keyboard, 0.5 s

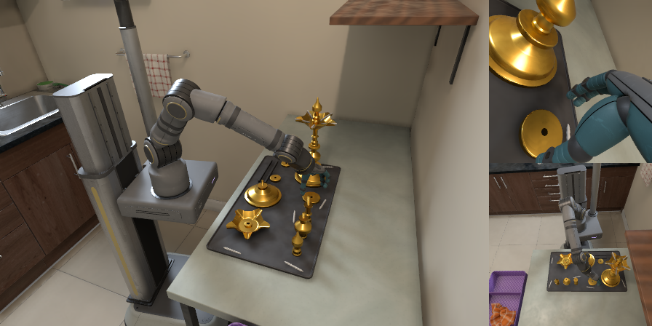R 186 612 784, 0 100 0, 89 0 46, 72, tips 13 -3 104, 20 81 106, 6 81 106. Base. Camera 660, -3 54 84, 100 6 0

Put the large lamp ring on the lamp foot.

> a2 f13
